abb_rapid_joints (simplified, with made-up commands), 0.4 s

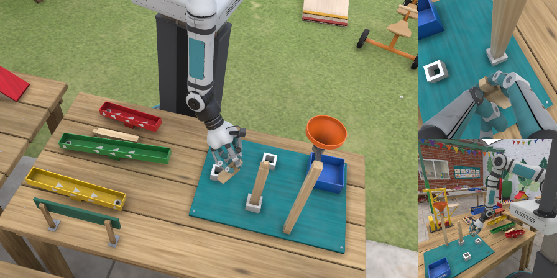R joints -41 59 112 132 34 -25, 408 438 141, 10 63 -77, 46 -71 -53, 43, tips 0 28 100, 13 -4 147, 20 22 151, -20 22 151, -13 -4 147. Torso joints 815. Base. Camera 1148 638 1193, -58 -24 -78, -45 89 6
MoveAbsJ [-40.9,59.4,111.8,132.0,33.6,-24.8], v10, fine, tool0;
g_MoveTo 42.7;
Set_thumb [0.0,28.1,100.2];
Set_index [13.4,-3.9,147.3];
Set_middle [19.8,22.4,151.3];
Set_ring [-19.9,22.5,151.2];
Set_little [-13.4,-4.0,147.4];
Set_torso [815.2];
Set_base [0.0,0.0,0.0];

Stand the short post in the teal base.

MoveAbsJ [-43.4,66.2,111.9,123.8,61.1,-6.9], v300, fine, tool0;
g_MoveTo 27.6;
Set_thumb [0.0,28.0,100.4];
Set_index [0.4,-1.9,140.3];
Set_middle [11.8,19.9,149.2];
Set_ring [-11.7,20.1,149.0];
Set_little [0.4,-1.8,140.2];
Set_base [0.1,0.1,0.0];
